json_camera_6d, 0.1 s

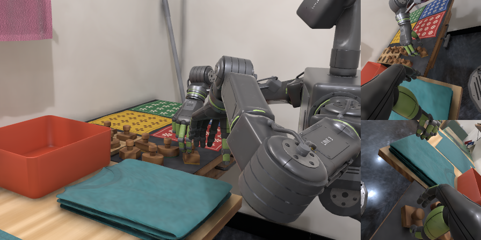R 33 77 1163, -2 96 27, -44 24 -87, 47, tips 15 15 125, 24 78 125, 6 78 126, -10 40 66, -21 39 59. L 83 71 895, -2 96 27, 29 26 -92, 96, tips 15 12 123, 21 -106 124, 4 -106 125, -13 -107 122, -28 -104 102. Base. Camera 1201, 2 -96 -27
{"right": {"position": [0.033, 0.077, 1.163], "rotation": [0.899, 0.133, -0.417, -0.437, 0.236, -0.868], "gripper": 0.047, "thumb": [0.015, 0.015, 0.125], "index": [0.024, 0.078, 0.125], "middle": [0.006, 0.078, 0.126], "ring": [-0.010, 0.040, 0.066], "little": [-0.021, 0.039, 0.059]}, "left": {"position": [0.083, 0.071, 0.895], "rotation": [0.958, -0.059, 0.280, 0.286, 0.264, -0.921], "gripper": 0.096, "thumb": [0.015, 0.012, 0.123], "index": [0.021, -0.106, 0.124], "middle": [0.004, -0.106, 0.125], "ring": [-0.013, -0.107, 0.122], "little": [-0.028, -0.104, 0.102]}, "base": [0.000, 0.000, 0.000]}

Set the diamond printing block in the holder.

{"right": {"position": [0.033, 0.076, 1.163], "rotation": [0.899, 0.133, -0.417, -0.437, 0.236, -0.868], "gripper": 0.040, "thumb": [0.015, 0.020, 0.125], "index": [0.024, 0.073, 0.125], "middle": [0.006, 0.073, 0.126], "ring": [-0.010, 0.040, 0.066], "little": [-0.022, 0.039, 0.060]}, "left": {"position": [0.083, 0.071, 0.895], "rotation": [0.958, -0.059, 0.280, 0.286, 0.264, -0.921], "gripper": 0.096, "thumb": [0.015, 0.012, 0.123], "index": [0.021, -0.106, 0.124], "middle": [0.004, -0.106, 0.125], "ring": [-0.013, -0.107, 0.122], "little": [-0.028, -0.104, 0.102]}, "base": [0.000, 0.000, 0.000]}
